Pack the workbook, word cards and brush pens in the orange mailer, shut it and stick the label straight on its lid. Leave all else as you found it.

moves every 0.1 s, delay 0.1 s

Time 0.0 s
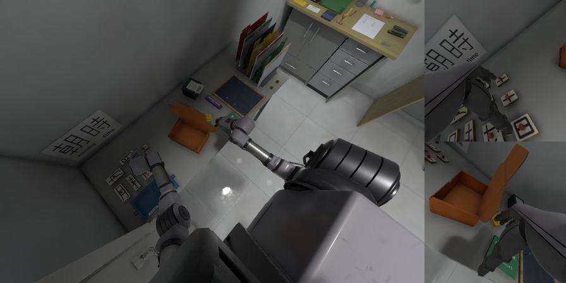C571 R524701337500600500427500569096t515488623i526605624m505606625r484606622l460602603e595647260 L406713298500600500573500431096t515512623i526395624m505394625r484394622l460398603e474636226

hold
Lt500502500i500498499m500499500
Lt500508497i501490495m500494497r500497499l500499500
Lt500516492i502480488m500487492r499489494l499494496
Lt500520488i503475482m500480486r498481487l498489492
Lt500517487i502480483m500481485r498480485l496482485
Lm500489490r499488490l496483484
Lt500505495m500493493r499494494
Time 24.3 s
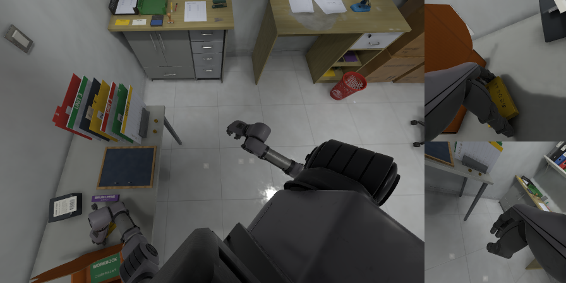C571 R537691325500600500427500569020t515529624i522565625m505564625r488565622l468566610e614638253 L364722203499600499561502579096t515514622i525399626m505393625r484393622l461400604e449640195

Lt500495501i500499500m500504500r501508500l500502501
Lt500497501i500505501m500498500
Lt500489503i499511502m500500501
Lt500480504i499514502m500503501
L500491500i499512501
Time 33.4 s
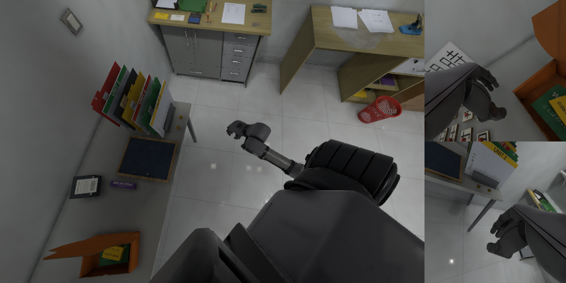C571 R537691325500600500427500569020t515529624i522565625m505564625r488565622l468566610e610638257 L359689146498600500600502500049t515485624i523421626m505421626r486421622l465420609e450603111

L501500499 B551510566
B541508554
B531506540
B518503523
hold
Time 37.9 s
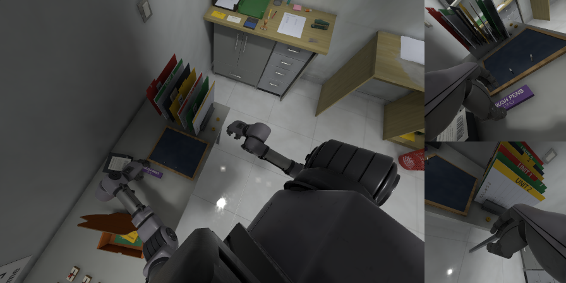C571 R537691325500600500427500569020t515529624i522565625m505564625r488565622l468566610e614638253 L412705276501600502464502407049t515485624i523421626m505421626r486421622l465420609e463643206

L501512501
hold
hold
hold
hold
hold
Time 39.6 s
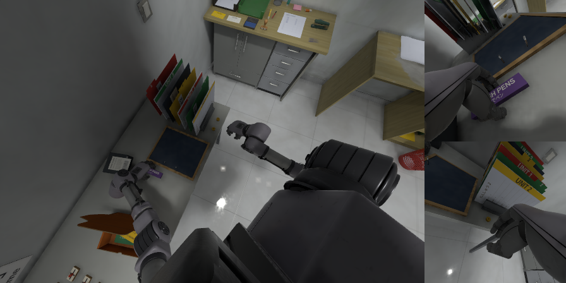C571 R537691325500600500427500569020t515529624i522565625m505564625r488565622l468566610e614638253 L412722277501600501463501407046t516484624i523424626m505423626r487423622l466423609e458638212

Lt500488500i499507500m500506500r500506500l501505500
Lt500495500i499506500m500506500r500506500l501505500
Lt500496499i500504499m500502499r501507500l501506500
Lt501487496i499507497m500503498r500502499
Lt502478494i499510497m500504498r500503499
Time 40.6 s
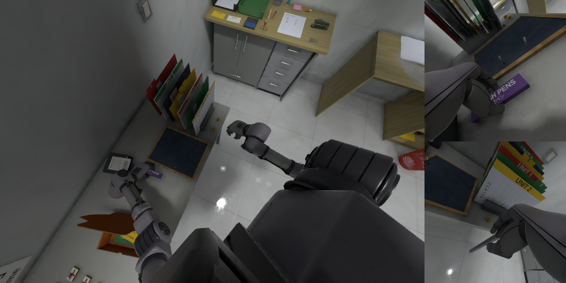C571 R537691325500600500427500569020t515529624i522565625m505564625r488565622l468566610e614638253 L412719277501600502463502407028t515476624i522433626m505433625r487433622l469437609e459639211

L499452488
L498450480501499500500
L496449473
L494450468501499501500
L493452466
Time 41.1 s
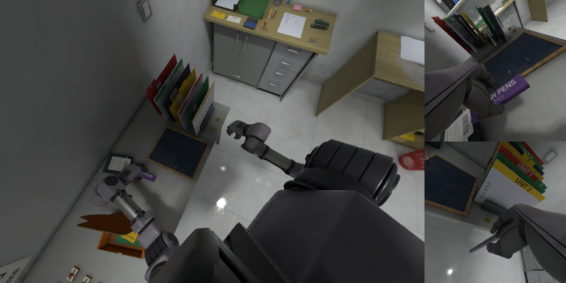C571 R537691325500600500427500569020t515529624i522565625m505564625r488565622l468566610e614638254 L411696269500600503464503407028t515476624i522433626m505433625r487433622l469438609e465645200

L491454465500499500500
L488455464
L485455464
L483457465
L481457464499500498500
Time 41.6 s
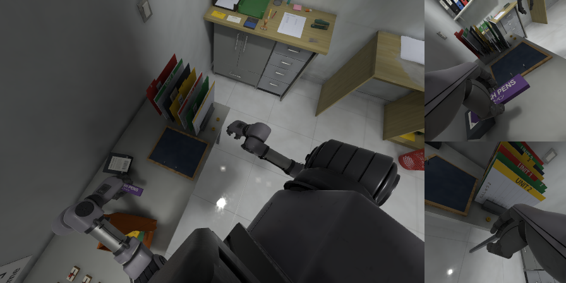C571 R537691325500600500427500569020t515529624i522565625m505564625r488565622l468566610e614638254 L405670250498600504465503406028t515476624i522433626m505433625r487433622l469438609e453644177

L480458464
L479459464499501498500
L479461462499501499500
L478465459498501499500
L478473456498501499500
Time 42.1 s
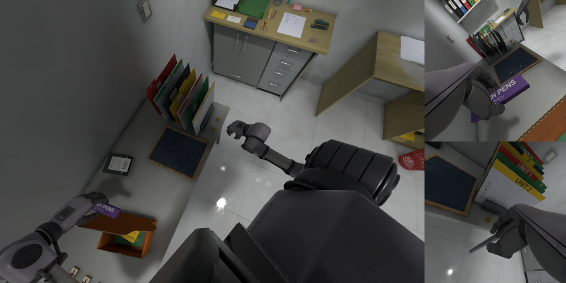C571 R537691325500600500427500569020t515529624i522565625m505564625r488565622l468566610e614638254 L396650233500600502464502407028t515476624i522433626m505433625r487433622l469438609e437630157

L478484452498501499500
L480496449498501499500
L485512452498501499500
L490527456
L498540465499501499500
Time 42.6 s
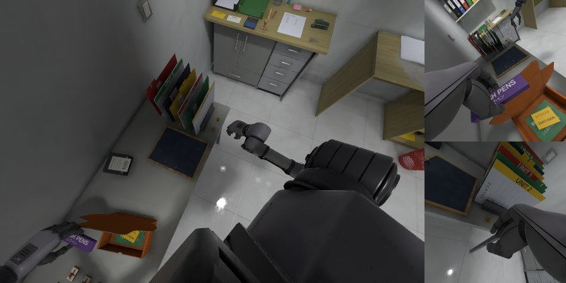C571 R537691325500600500427500569020t515529624i522565625m505564625r488565622l468566610e614638254 L386645209501600498462499407028t515476624i522433626m505433625r487433622l469438609e429604131

L504547473500502500500
L511553482501502500500t501479494
L515554489501502500500
L518555494501501501500
L520554497502501501500
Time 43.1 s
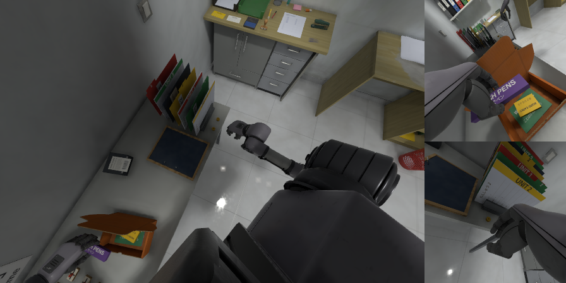C571 R537691325500600500427500569020t515529624i522565625m505564625r488565622l468566610e614638253 L389669196502600499460500408028t515476624i522433626m505433625r487433622l469438609e436606125

L520552499502501501500
L518549502
L511535503
L504523501500500501500
L499511500
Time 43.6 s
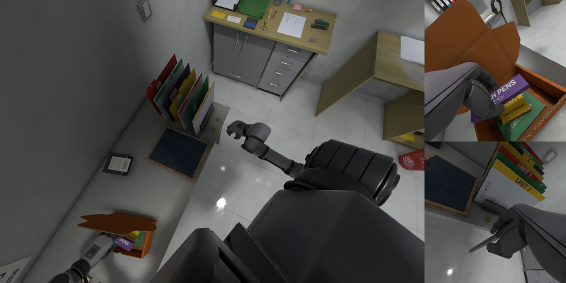C571 R537691325500600500427500569020t515529624i522565625m505564625r488565622l468566610e614638253 L398694196502600501459502409028t515476624i522433626m505433625r487433622l469438609e447623130

hold
hold
hold
hold
hold
L501512500
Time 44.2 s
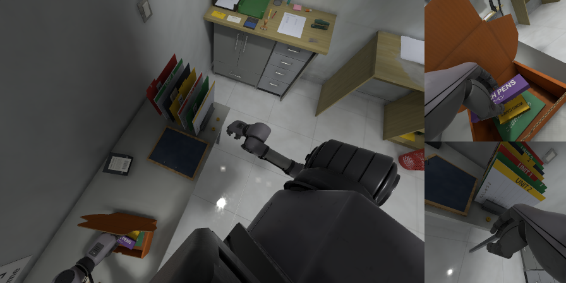C571 R537691325500600500427500569020t515529624i522565625m505564625r488565622l468566610e614638253 L398697196501600501459501409028t515476624i522433626m505433625r487433622l469438609e448625132

L501525500
L501532501
L500530500
L500524500
L500517500t501484497i499509498m500504499r500502499
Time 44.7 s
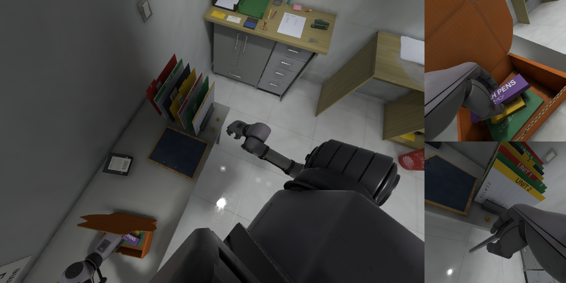C571 R537691325500600500427500569020t515529624i522565625m505564625r488565622l468566610e614638253 L398708196501600501459502409028t515476624i522433626m505433625r487433622l469438609e451632139

L500509500t500495499i500503499m500501499r500501500
Lt500501500i500499500m500499500r500499500
Ll500499500
Li500499500m500499500r500499500l500498500
Lt500501500i500499500m500499500r500499500
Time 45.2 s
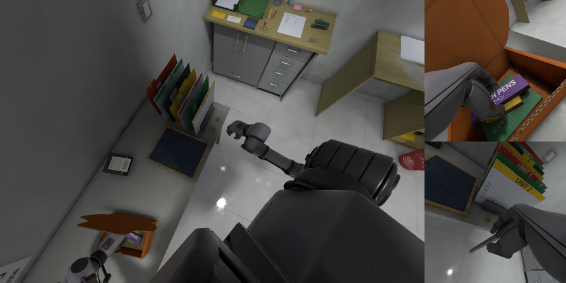C571 R537691325500600500427500569020t515529624i522565625m505564625r488565622l468566610e614638253 L398713196501600501459501409032t515478624i522431626m505431625r487431622l469437609e452634143

Lt500503500i500497500m500497500r500497500l499497500
Lt500506500i501493500m500495500r499494500l498493500
Li501495500m500495500l498491500
Lt501504500l498491500
Lt501499500
hold
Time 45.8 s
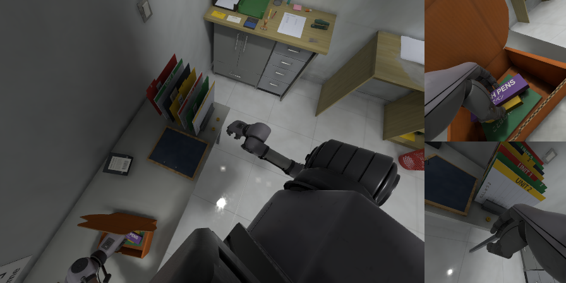C571 R537691325500600500427500569020t515529624i522565625m505564625r488565622l468566610e614638253 L398713196501600501459501409044t515484624i523425626m505425625r487425622l466427609e452634143

Lt500498500
hold
hold
L499488500t500499500
L499475500i500503499m500502500r500502500l500502500
L499462498t500495500i499507499m500505500r500505500l501505500
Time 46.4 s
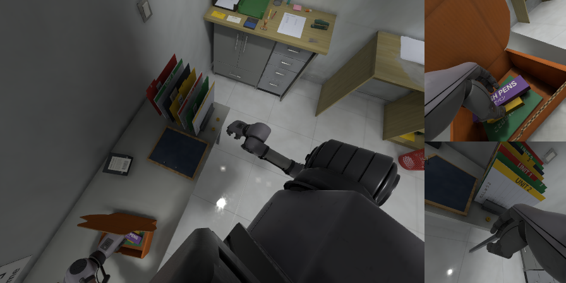C571 R537691325500600500427500569020t515529624i522565625m505564625r488565622l468566610e614638253 L398710196501600501459501409041t515481624i523425626m505425625r487425622l466425609e451634142

L498457497m500505500r500505500
L491459490500496500500t500496500m500505500r500505500l501505500
L483468481500492500500t500496500i500502500
L475485472499487499500t500499500i500499500m500501500
L471500468499485500500t500493498i500503499m500502499
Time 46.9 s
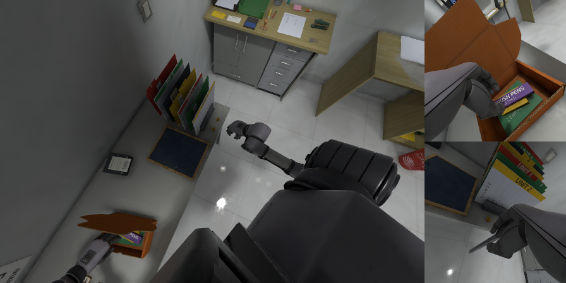C571 R537691325500600500427500569020t515529624i522565625m505564625r488565622l468566610e614638254 L393691190500600500465500406029t515476624i522432625m505432625r487432622l467431609e446619127

L473514471500486500500t500499500i500501500m500501500
L480522477500490500500t500496499i500501500m500502499
L489522488500494500500t501490498i500504499m500503499
L496517496t500501500i500498500m500499500
L500509500t500498500i500501500m500501500
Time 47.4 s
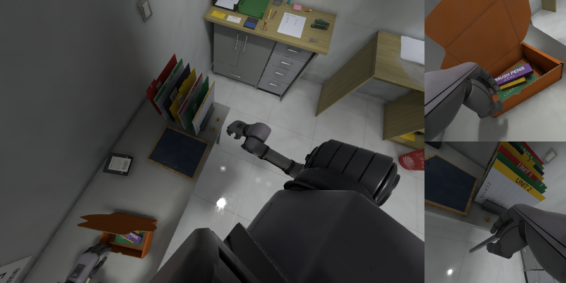C571 R537691325500600500427500569020t515529624i522565625m505564625r488565622l468566610e614638253 L383699179501600500483500401017t516467622i522435624m505435624r487432622l467432609e443617127

Lt499506502i500498501m500498501
Li500499501
hold
Lt500502500
hold
L500505500
L500513500
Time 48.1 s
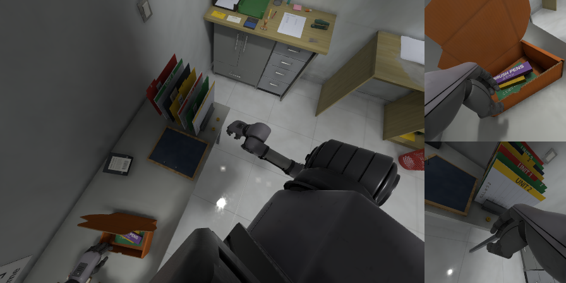C571 R537691325500600500427500569020t515529624i522565625m505564625r488565622l468566610e614638253 L383700179500600500483500401026t515474624i522432625m505433625r487432622l467432609e444619129

L500519501
L500520501
L500516501
L500508500
L500502500
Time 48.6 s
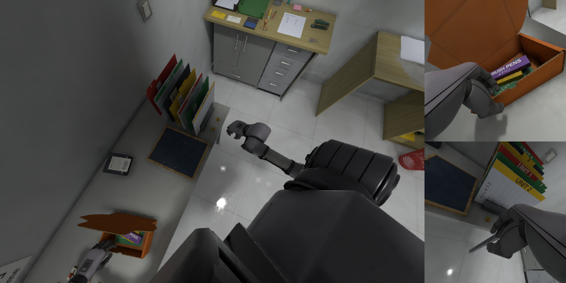C571 R537691325500600500427500569020t515529624i522565625m505564625r488565622l468566610e614638253 L383708179500600500483500401026t515474624i522432625m505433625r487432622l467432609e445625135

hold
Lt500497500i500504500m500503500r500504500l501503500
Lt500496500i500505500m500505500r500505500l501505500
Lt500496500i500505500m500505500r500506500l501505500
Lt500496500i499505500m500505500r501506500l501505500
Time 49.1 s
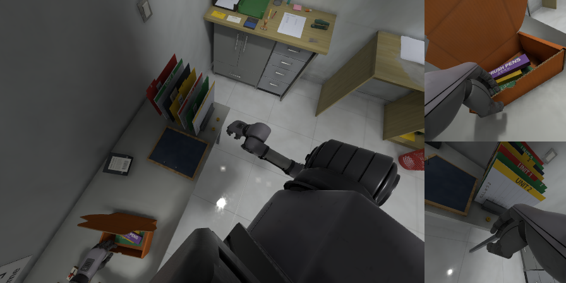C571 R537691325500600500427500569020t515529624i522565625m505564625r488565622l468566610e614638253 L383709179500600500483500401020t515471624i522436625m505436625r488436622l468435609e445625135

Lt500497500i500505500m500505500r501506500l501505500
Lt500497500i499506500m500505500r501506500l501505500
Lt500496500i499506500m500505500r501506500l501505500
Lt500496500i499506500m500505500r501506500l501505500
Lt500496500i499506500m500505500l501505500
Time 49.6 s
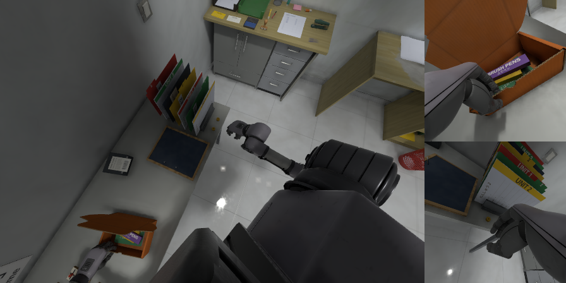C571 R537691325500600500427500569020t515529624i522565625m505564625r488565622l468566610e614638253 L383709179500600500483500401006t515466624i521445626m505444625r489446622l470443609e445625135

Lt500496500m500505500r500501499l501504500
Lt500496500
Lt500495498i500505498m500501499r500502499l501503500
Lt502484494i499511496m500504497r500502499l501504500
Lt503475489i499516493m500507496r500503499
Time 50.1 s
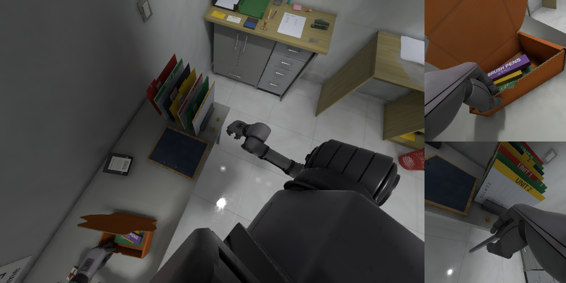C571 R537691325500600500427500569020t515529624i522565625m505564625r488565622l468566610e614638253 L383709179500600500483500401000t515463624i521449626m505448626r489448622l471448610e445625135

L502500498500496500500t503473488i499516493m500507496r500503499l500503499
L505500495500490500500t504473488i499517493m500508497l500504499
L509500492500485500500m500507497l500504499
L511500492500483500500r500503499l500504499
L512500493500482500500t504472487i499514493l500504498
